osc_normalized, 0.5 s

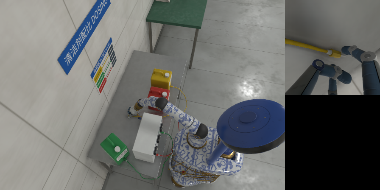R 684 -137 817, 47 15 -87, 83 26 50, 45, tips 0 28 102, 28 15 147, -27 16 147. Base. Camera 198 619 2559, 21 -49 -85, -96 -29 -8

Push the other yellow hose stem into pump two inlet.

[-0.035, 0.043, -0.010, 0.000, 0.000, -0.147, 0.36, 0.000, 0.000, 0.000, -0.002, 0.006, 0.001, 0.000, 0.000, 0.000, 0.000, 0.000, 0.000]
